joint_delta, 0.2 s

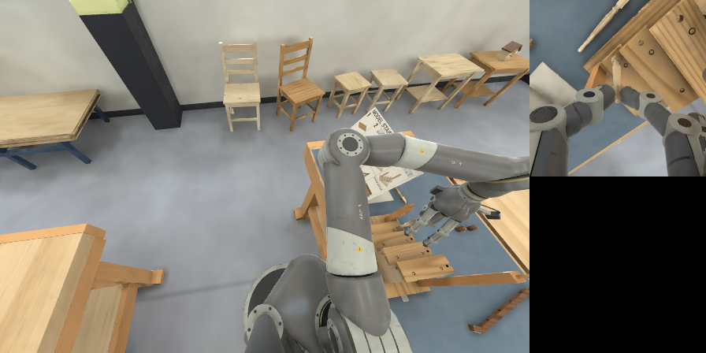R joints -44 74 -93 110 -74 -105 -34, 547 -115 224, 0 -1 -100, -100 -2 1, 3, tips 0 -15 176, 30 95 176, 0 11 178, -30 94 176. Torso joints 873. Base. Camera -5 200 868, 42 33 -84, 62 -78 0

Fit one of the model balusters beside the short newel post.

R500499500499500500500497t500506498i500500500m500490496r500501500 B500500500
